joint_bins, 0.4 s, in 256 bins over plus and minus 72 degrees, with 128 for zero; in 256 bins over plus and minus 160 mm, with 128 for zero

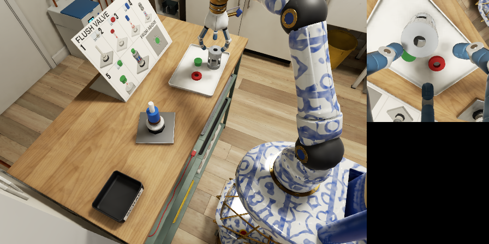R joints 47 38 14 68 -9 74 -140, 492 -349 138, 0 -1 -100, -29 96 -1, 69, tips 0 -43 146, 37 22 146, -37 21 146. Torso joints 484. Base. Camera 248 400 761, 26 -48 -84, -90 -44 -3

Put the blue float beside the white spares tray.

116 114 130 143 129 126 148 125 128 128 128 128 128 128 128 128 128 128 128 128 128
